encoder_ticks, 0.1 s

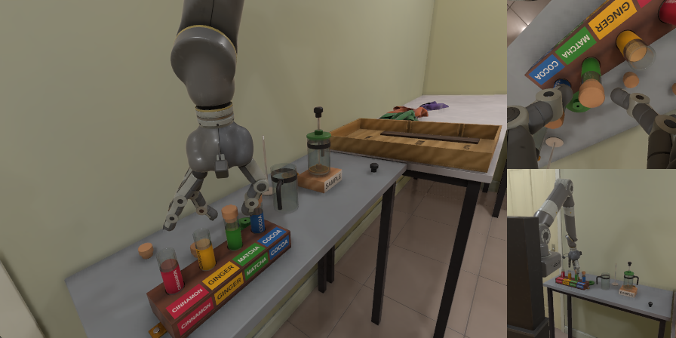R joints 7 42 9 117 -43 22 -10, 556 -20 136, 10 -10 -99, 78 63 2, 47, tips 0 -35 176, 30 110 168, 0 34 178, -30 111 168. Torso joints 931. Base. Camera 250 297 382, 56 -75 -36, -82 -56 -10
2126,2524,2149,3378,1560,2300,1932,47,0,-35,176,30,110,168,0,34,178,-30,111,168,931,0,0,2048

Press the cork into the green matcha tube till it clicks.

2127,2522,2149,3379,1560,2301,1932,50,0,-37,176,30,123,159,0,36,178,-30,121,159,931,0,0,2048
